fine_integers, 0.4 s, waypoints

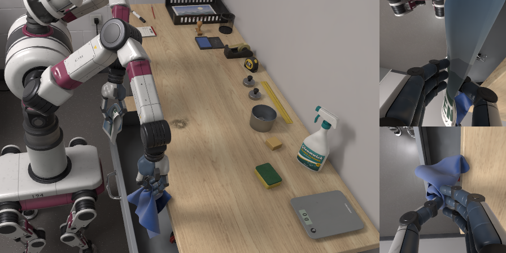R 383 -565 1035, -1 0 -100, 100 0 -1, 2, tips 0 -8 145, 23 5 145, 0 12 148, -23 5 146. L 302 -167 980, -22 -43 -88, 97 -10 -20, 2, tips 0 23 144, 23 3 145, 0 3 146, -23 3 146. Camera 185 -1321 2029, 27 68 -68, 96 -27 11
38308,-56522,103534,-22227,-22132,44,178,0,-773,14466,2303,480,14546,0,1175,14848,-2303,526,14552,30176,-16665,97950,20981,19962,-7033,183,0,2261,14391,2303,279,14537,0,308,14556,-2303,260,14558

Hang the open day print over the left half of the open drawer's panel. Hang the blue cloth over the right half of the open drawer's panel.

34217,-56539,96311,-22336,-22437,-325,0,0,-219,14255,2303,466,14548,0,270,14534,-2303,574,14546,30150,-16683,95243,20983,19958,-7022,66,0,2160,14363,2303,330,14516,0,282,14534,-2303,313,14533
